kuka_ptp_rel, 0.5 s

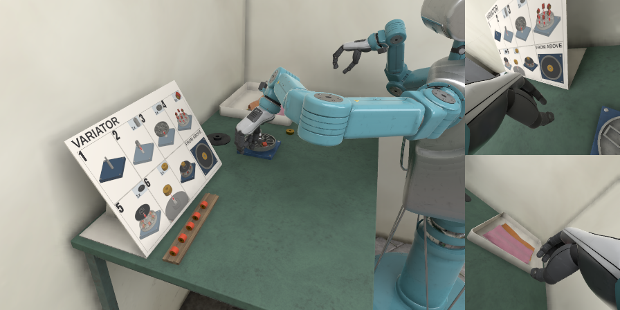R joints 72 30 -26 135 36 -112 41, 533 -170 204, 34 5 -94, 93 15 35, 24, tips 15 27 124, 21 66 125, 4 66 125. L joints 124 68 -108 114 65 -97 125, 532 408 81, 14 -12 -98, -21 -97 9, 11, tips 15 -29 124, 15 -65 126, 6 -43 74. Torso joints 162. Base. Camera -22 1084 565, 58 -64 -50, -74 -67 0

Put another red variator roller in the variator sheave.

R: PTP_REL {A1 0.02, A2 0.01, A3 0.04, A4 0.07, A5 0.04, A6 -0.06, A7 0.02}
L: PTP_REL {A1 -1.05, A2 7.12, A3 1.85, A4 -7.34, A5 -0.81, A6 -1.70, A7 -1.03}
L: GRIP(10.9)
